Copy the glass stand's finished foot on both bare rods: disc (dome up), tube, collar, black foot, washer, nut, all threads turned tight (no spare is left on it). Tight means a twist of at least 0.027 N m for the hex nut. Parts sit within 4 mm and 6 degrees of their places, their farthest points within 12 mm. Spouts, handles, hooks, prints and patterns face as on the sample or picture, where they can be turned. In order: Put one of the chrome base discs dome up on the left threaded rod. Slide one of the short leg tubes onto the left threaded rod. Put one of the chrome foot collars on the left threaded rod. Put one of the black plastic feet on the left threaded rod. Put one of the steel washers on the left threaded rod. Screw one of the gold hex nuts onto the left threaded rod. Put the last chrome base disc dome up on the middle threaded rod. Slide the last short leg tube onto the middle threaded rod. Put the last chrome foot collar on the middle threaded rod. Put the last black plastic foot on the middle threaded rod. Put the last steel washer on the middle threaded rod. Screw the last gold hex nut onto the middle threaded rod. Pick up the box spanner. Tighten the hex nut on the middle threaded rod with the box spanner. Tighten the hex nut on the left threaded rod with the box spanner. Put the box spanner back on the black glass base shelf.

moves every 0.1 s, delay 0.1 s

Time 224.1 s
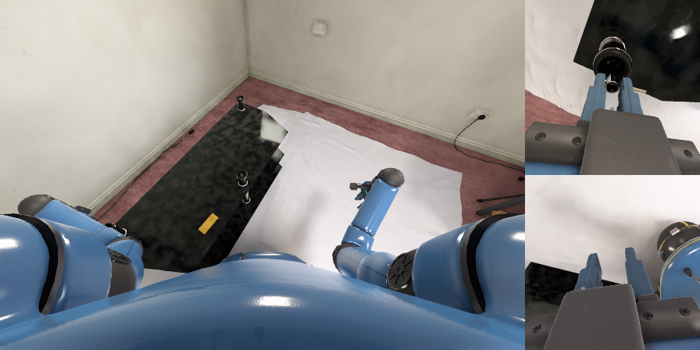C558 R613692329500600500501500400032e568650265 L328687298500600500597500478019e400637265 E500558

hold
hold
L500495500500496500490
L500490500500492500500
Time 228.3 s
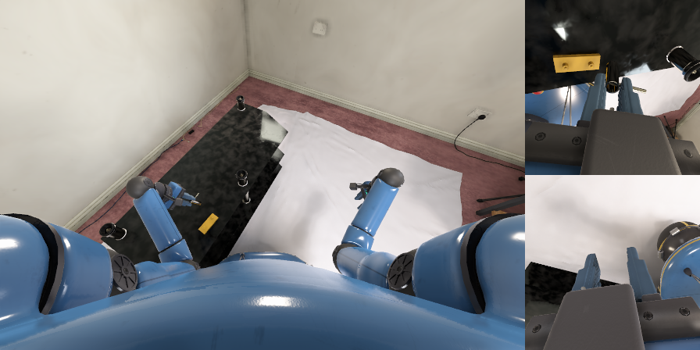C558 R613692329500600500501500400036e568650265 L421682326536591519554463576019e442653252 E500558

hold
R501500500
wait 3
R490499502500500502500 L512499503498497497500
R479499505500500505500 L523499505496494494500
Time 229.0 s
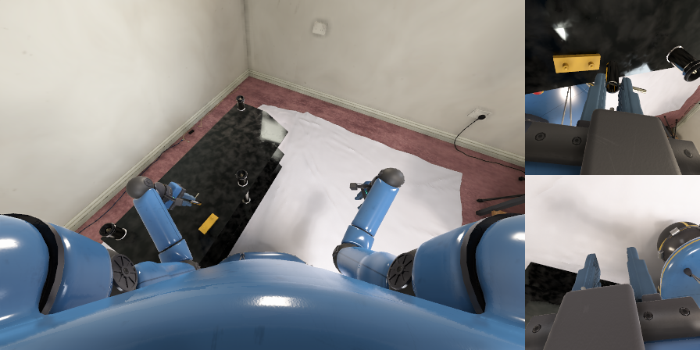C558 R611692329498600500501500400036e568650265 L423682326537591518552463577019e442653252 E500558

R468499508500500507500 L526500506495494493500
R459499511500500509500 L526500506494494492500
R452499511500500510500 L526499506493495493500
R450498512500500511500 L526499506493495494500
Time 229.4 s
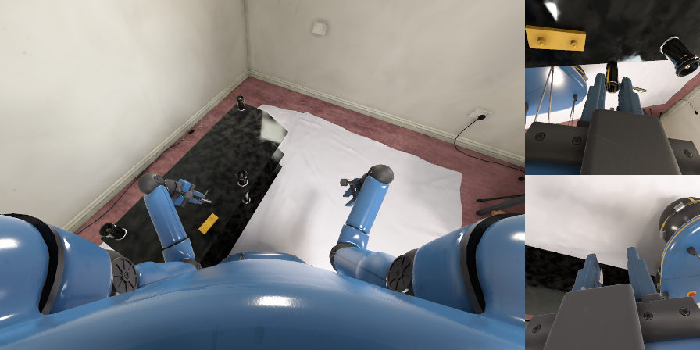C558 R594692333486599500501500400036e565651264 L435682329545588513541466585019e443653253 E500558

R449496512500500512500 L526499506493495494500
R449495511500500512500 L526499506493495494500
R449495510501500512500 L526499506492495494500
R449494510501500512500 L525500506492496495500
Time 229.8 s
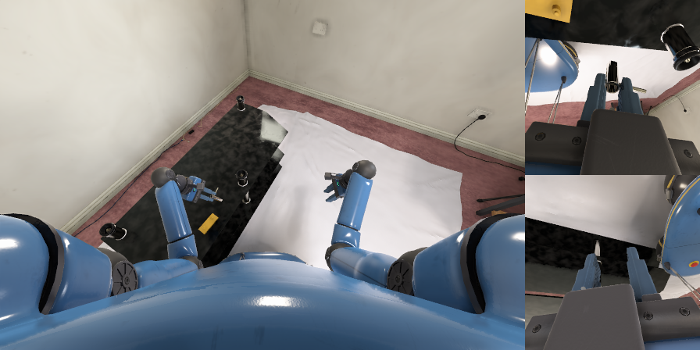C558 R571690338469595500501500400036e562651265 L447682332552585507531473591019e443652255 E500558

R449493509500500512500 L525499506492496495500
R448493508500500512500 L527499506491496495500
R448492508500500512500 L536499509491493494500
R449491508500500512500 L546500512491489493500
